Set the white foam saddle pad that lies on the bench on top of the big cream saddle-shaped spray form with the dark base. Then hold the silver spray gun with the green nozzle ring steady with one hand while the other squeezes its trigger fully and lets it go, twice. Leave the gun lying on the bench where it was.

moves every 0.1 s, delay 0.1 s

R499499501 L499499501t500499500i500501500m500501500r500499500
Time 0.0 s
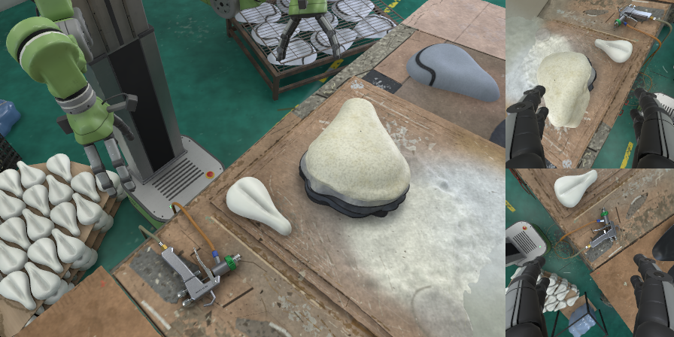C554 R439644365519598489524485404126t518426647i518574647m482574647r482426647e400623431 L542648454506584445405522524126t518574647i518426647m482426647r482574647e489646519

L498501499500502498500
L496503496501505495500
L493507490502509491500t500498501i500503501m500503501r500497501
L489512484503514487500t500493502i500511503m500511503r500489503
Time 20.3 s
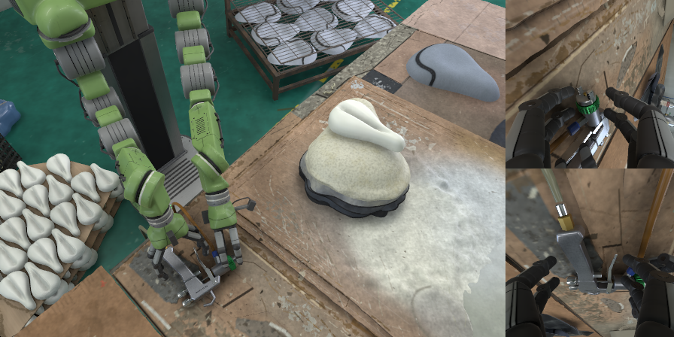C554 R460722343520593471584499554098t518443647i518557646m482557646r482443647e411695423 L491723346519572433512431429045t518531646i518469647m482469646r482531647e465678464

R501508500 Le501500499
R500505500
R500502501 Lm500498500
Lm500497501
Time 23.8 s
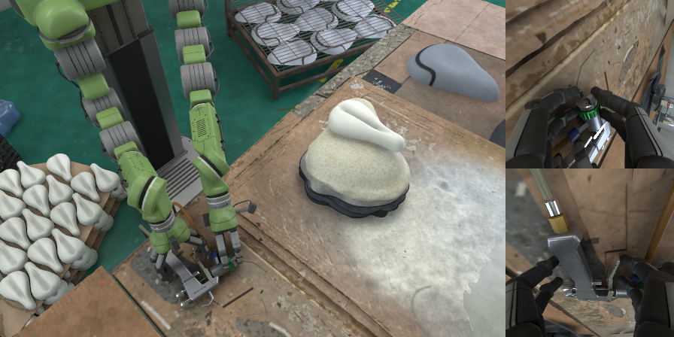C554 R460726343521593471584499554089t518448646i518552646m482552647r482448647e411697423 L492724345519572433512431429016t519508646i518477646m482474646r482523646e465677463

hold
Rt500504500i500496500m500498500r500503500
Rt500506500i500494500m500496500r500505500
Ri500494500m500495500r500505500
Ri500494500m500495500r500505500
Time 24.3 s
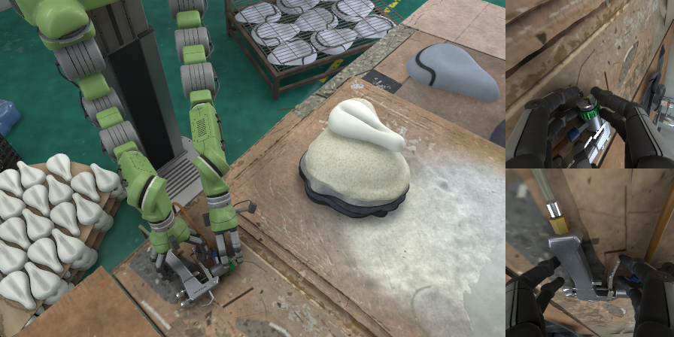C554 R460726343521593471584499554080t518452646i518549646m482549647r482451647e411697423 L492724345519572433512431429016t519508646i518477646m482474646r482523646e465677463

Ri500499500m500495500r500505500
Rt500502500m500495500r500505500
Rt500497500m500501500r500505500
Rm500501500r500505500
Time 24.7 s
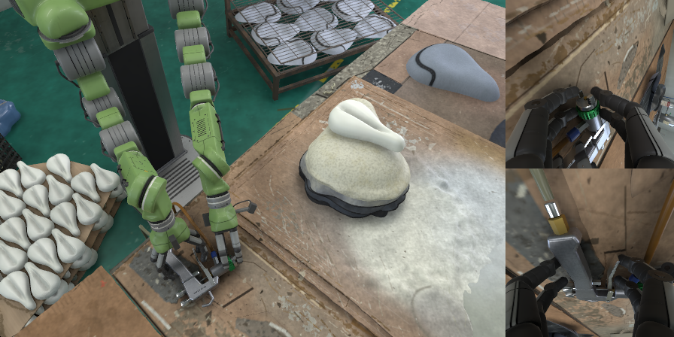C554 R460726343521593471584499554079t518453646i518548646m482547647r482457647e411697423 L492724345519572433512431429016t519508646i518477646m482474646r482523646e465677463

Rr500505500
Rr500505500
Rt500509500i500489500m500490500r500510499
Rt500523498i500468496m500469495r500529493
Rt500535493i500451487m500452487r500545484
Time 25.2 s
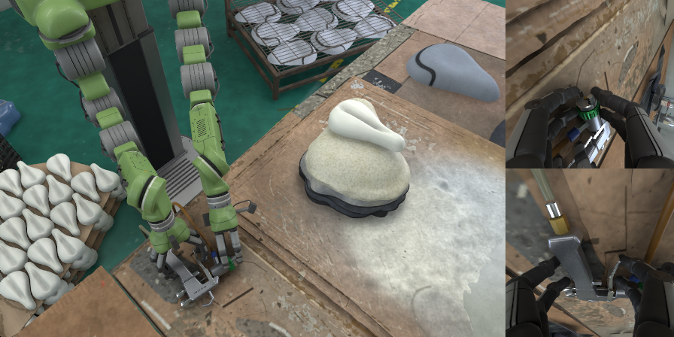C554 R460726343521593471584499554079t518452646i518548646m482547647r482461647e411697423 L492724345519572434512431429016t519508646i518477646m482474646r482523646e465677463

Rt500534491i500453484m500451483r500548479
Rt500528492i500472491m500461486r500543481 Lt499494497i500512496m500512497r500489497
Ri500475491 Lt499493497i500514496m500514497r500487497
Lt499492496i500515495m500515496r500486496
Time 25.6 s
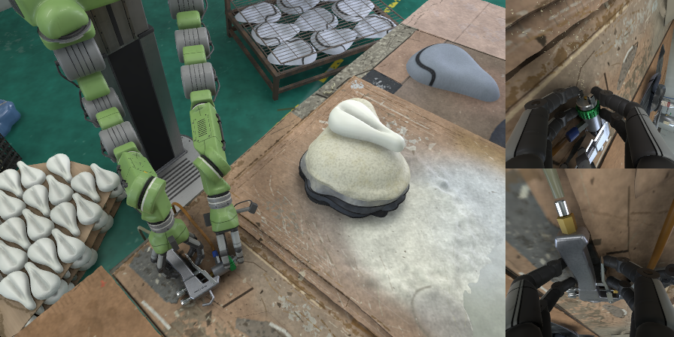C554 R459727343520593471584499554046t518464645i518526644m482534646r482469645e411698423 L492724345519572434512431428016t519509646i518477646m482474646r482523646e465677463

Ri500474491m500461486
hold
Rt500520495i500480494m500470491r500533488
Rt500507499i500493498m500489498r500512497
Rt500499500i500501500m500501500r500499500
Rt500499500i500501500r500499500
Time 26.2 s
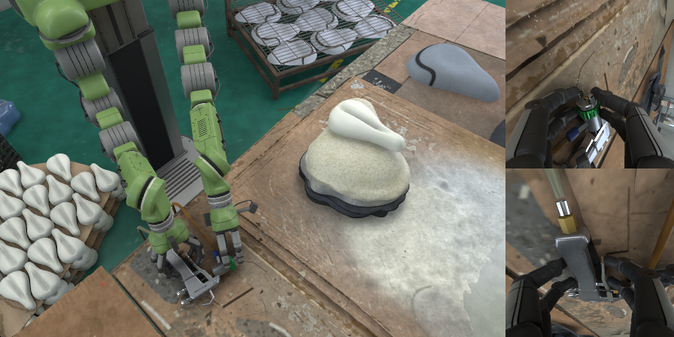C554 R459727343520593471584499554047t519464646i518527645m482535646r482469645e411698423 L492724345519572434512431428016t518509646i518477646m482474646r482522646e465677463

Rt500501500i500499500m500501500r500501500
R501498501500501500500t500503500i500495500r500503500 Lt500494498i500513496m500512497r500488497
Rt500501500i500498500m500501500r500499500 L499498503t500493497i500514495m500514496r500487496
Rt500495500i500508500m500507500r500491500 Lt500492497i500515495r500486496
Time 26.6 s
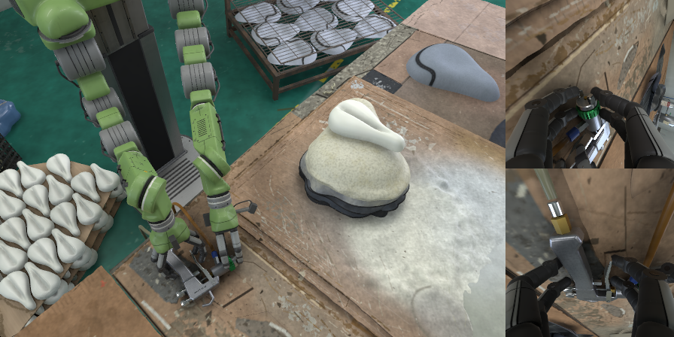C554 R460726343521593471584498554066t518456646i518538646m482541646r482462646e411697423 L492724345519572433512431429016t518509646i518477646m482475646r482523646e465677463

Rt500489500i500514500m500513500r500485500 Lt500492496
Rt500490500i500511500m500512500r500485499
Rt500495500i500508500m500506500r500493500
Rt500502500i500501500m500499500r500499500 Lt500494498i500513496m500512497r500488497
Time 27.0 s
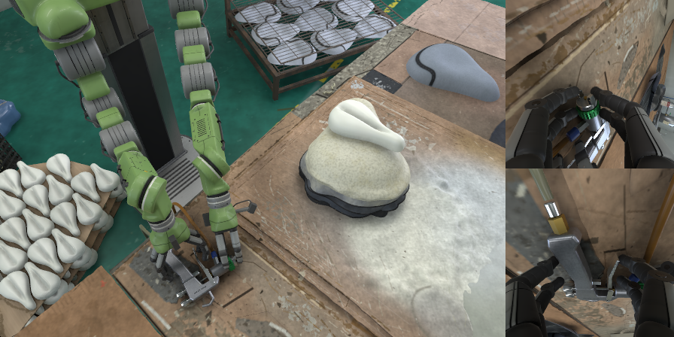C554 R460726343521593471584498554090t518446646i518552646m482553646r482448646e411697423 L492724345519572434512431429015t519508646i518477646m482475646r482523646e465677463

Rr500502500 Lt500495498i500511496m500510497r500490497
Rt500503500i500498500r500502500 Lt500496498
Li500511497
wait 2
Rt500503500i500494500m500494500r500506500
hold
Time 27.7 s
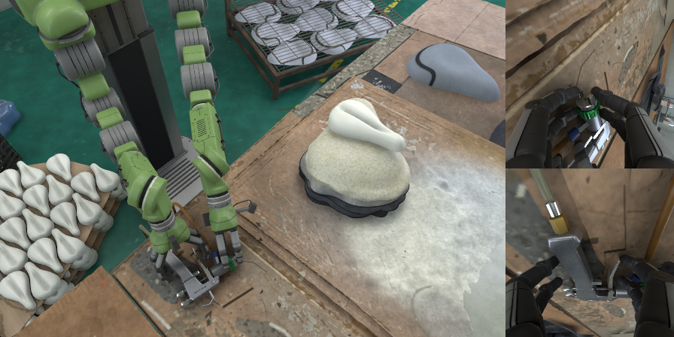C554 R460726343520593471584498554089t518448646i518553646m482552646r482448646e411697423 L492724345519572433512431429016t519509646i518477646m482475646r482523646e465677463

Rt500503500i500494500m500494500r500506500
Rt500503500i500494500m500495500r500506500
Ri500499500m500499500r500506500
Rt500503500r500505500
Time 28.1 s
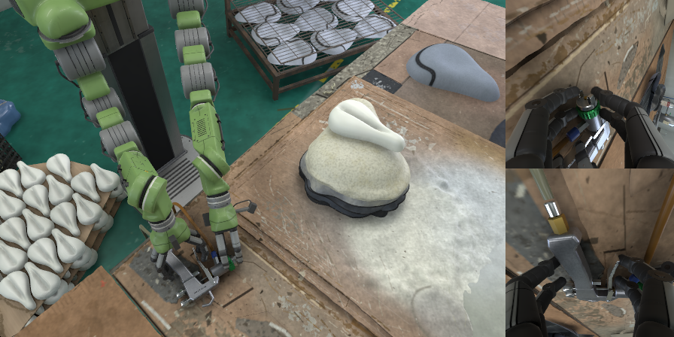C554 R460726343520593471584498554080t518452646i518547646m482547646r482455646e411697423 L492724345519572433512431429016t519509646i518477646m482475646r482523646e465677463

Rt500504500r500505500
Rt500499500r500505500
Rr500505500
Rt500507500i500489500m500490500r500509499
Rt500522498i500469496m500469496r500528494
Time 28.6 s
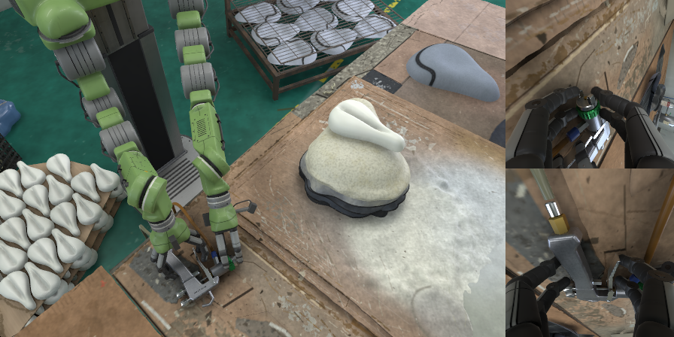C554 R460726343520593471584498554080t518452646i518548646m482548646r482461646e411697423 L492724345519572433512431429016t519509646i518477646m482475646r482523646e465677463

Rt500534493i500451487m500452487r500545484
Rt500535490i500453484m500451483r500548479
Rt500530491i500472491m500460485 Lt499494497i501512496m501511497r501489497
R502497503i500475491r500542481 Lt499492497i501513496m501512497r501487497
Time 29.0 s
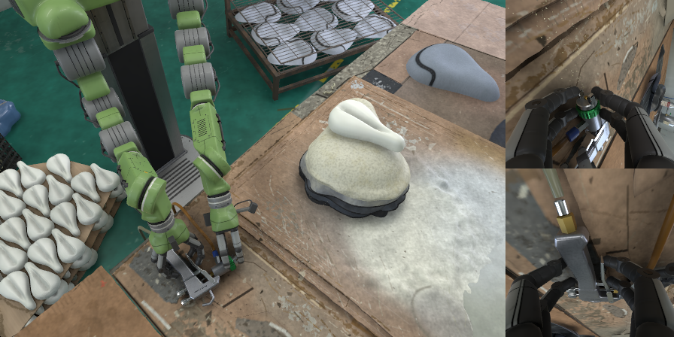C554 R460727343520594471584499553046t518464646i518526644m482534646r482470645e411697423 L492724345519572434512431429016t519509646i518477646m482475646r482523646e465677463

Rt500528491 Li501515495m501514497r501486496
Ri500474491m500460485 Li501515495r501486496
Lm501514496r501486496
Li501515494m501514496r501486496
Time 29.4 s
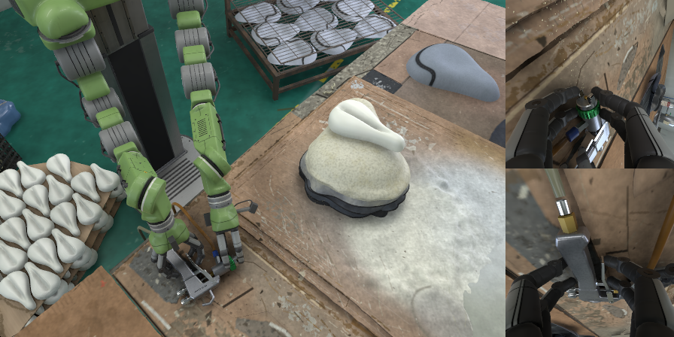C554 R460727343520594471584498554046t519465646i518527644m482534646r482470645e411697423 L492724345519572433512431429016t519509646i518477647m482475646r482522646e465677463

Rt500514497i500486496m500478495r500523493 Lt499493497i501513495m501512497r501488497
Rt500499500i500499500m500499500r500501500 Lt499494497i501512496m501510497r501490497
Ri500501500m500501500r500499500 Lt500495498i501511497m501509498r501491498
Rt500499500i500501500m500501500 Li501510497m501509498r501491498
Ri500497499m500499499r500503499 Li501510497m501508498r501491498
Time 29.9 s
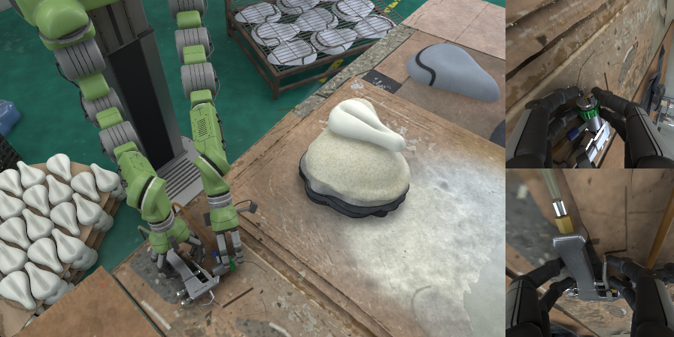C554 R460726343521594471584498554058t518459646i518533645m482538646r482464646e411697423 L492724345519572433512431429016t518509646i518477647m482475646r482523646e465677463

Rt500503499i500494499m500499499r500503499 Lt499497499i501506498m501505499r501495499
Rt500498500i500504500m500504500r500495500 Li501506498m501504499r501495499
Rt500492500i500511501m500510500r500488500 Li501506498m501504499r501495499
Rt500486500i500516501m500516500r500481500 Li501507498m501505499r501494499
